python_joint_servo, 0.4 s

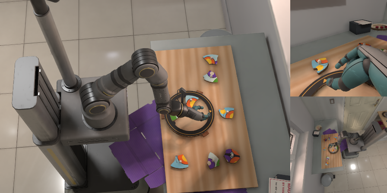R joints -12 44 -9 131 10 -53 68, 514 18 836, 61 45 -65, 61 -80 1, 16, tips 13 19 105, 12 59 106, 6 37 62. Torso joints 567. Base. Camera 247 -712 2503, 0 44 -90, 100 -7 -3
arm.servo_j([-0.213, 0.774, -0.157, 2.278, 0.183, -0.917, 1.188])
arm.gripper.move(0.016)
arm.move_thumb(0.013, 0.019, 0.105)
arm.move_index(0.012, 0.059, 0.106)
arm.move_middle(0.006, 0.037, 0.062)
torso.move(0.567)
base.move(0.000, 0.000, 0.000)

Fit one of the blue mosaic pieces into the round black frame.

arm.servo_j([0.022, 0.855, -0.171, 2.023, -0.527, -0.841, 1.383])
arm.gripper.move(0.017)
arm.move_thumb(0.013, 0.018, 0.104)
